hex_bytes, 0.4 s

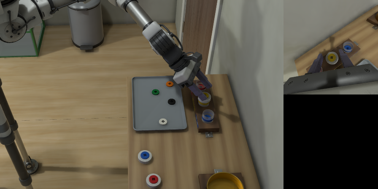R 215 895 889, 67 69 -28, -39 1 -92, 53. Base. Camera 975, 0 72 70, 100 0 0

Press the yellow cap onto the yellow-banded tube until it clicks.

80D7F77F4800800800E27800800800
